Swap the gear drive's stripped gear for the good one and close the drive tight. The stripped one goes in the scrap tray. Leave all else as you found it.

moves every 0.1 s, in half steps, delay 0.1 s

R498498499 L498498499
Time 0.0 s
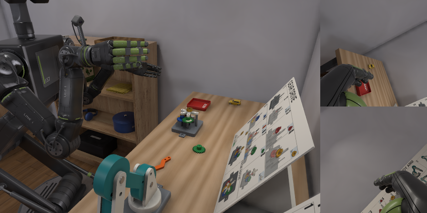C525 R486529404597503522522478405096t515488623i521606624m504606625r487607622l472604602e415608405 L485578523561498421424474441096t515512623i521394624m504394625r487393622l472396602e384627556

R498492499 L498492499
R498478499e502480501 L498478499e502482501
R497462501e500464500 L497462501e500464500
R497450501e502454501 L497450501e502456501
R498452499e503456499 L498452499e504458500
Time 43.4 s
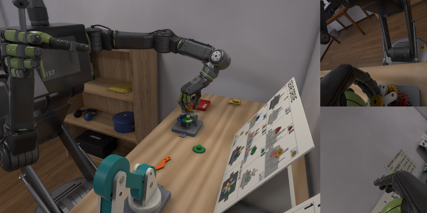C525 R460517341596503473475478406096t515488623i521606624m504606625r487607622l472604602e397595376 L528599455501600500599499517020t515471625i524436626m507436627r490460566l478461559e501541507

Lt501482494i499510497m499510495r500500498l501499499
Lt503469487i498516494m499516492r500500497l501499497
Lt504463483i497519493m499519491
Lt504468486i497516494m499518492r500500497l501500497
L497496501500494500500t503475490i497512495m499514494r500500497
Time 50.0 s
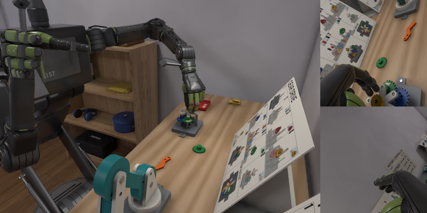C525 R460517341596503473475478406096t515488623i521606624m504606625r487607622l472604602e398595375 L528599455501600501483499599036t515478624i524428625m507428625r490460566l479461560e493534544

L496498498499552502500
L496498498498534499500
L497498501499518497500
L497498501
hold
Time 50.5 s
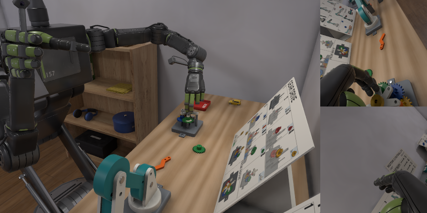C525 R460517341596503473475478406096t515488623i521606624m504606625r487607622l472604602e398595375 L528599455501600500517500599036t515478624i524428625m507428625r490460566l479461560e494537540

hold
Lt500494500i500507500m500507500
Lt500489500i500512500m500512500
Lt500494500i500505500m500505500
Lt501489497i499505498m499505498r500499499l500500499
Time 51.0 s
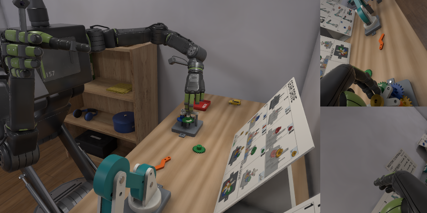C525 R460517341596503473475478406096t515488623i521606624m504606625r487607622l472604602e398595375 L528599455501600500517500599021t515471624i524436626m507435626r490460566l479461560e495537540

Lt503475490i498512495m499511494r500500497l501500497
Lt505462481i497520492m499519490
L498496499500498500500t505463481i497520492m499519490r500500497l501499497
L496496498500488500500t505462480i497522491m499521490r500500497l501500497
L496496498500478500500r500500497l500500498
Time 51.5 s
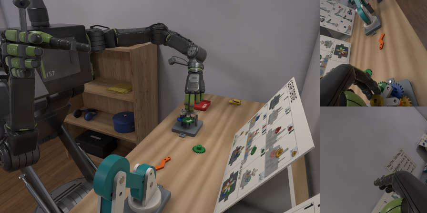C525 R460517341596503474475478406096t515488623i521606624m504606625r487607622l472604602e398595375 L528599455500600500513500599015t515467623i524437625m505438624r490460562l479460555e494536541

L496496498500464500500m500518491r500500497l500500498
L496496498500450500500m501517492r500500497l500500498
L496496498500440500500t505464482i495520492m501516493l500499498e490476515
L496498498500434500500t505466483i495519492m501515493r500499498l500499498
L495498497500434500500t505468484i494518493m500514493
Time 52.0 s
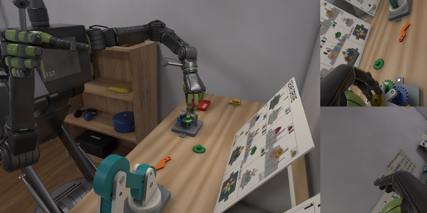C525 R460517341596503473475478406096t515488623i521606624m504606625r487607622l472604602e398595375 L528599455500600501467499594014t514467623i526438624m505438624r491460558l479460552e492532545

L496498498500432500500t505470486i495516494m501513494l500499499
L496498498500432500500t505472488m501512495r499499499
L499498497500426500500i496516494l500499499
L499498497501416498500t505473488i496516494r499499499
L499498497501408498500t506473489r500498499
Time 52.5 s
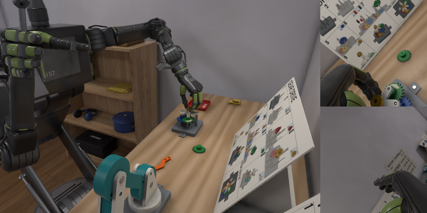C525 R460517341596503473475478406096t515488623i521606624m504606625r487607622l472604602e398595375 L527599455499600500415499553015t514468623i525437625m506438624r490459556l478458551e493531541

L499498497501406498500m500512495
L500498496502406501500t506471488
L500498496502404501500e527498409
L502498496503404499500
L502498496501404498500e516502410
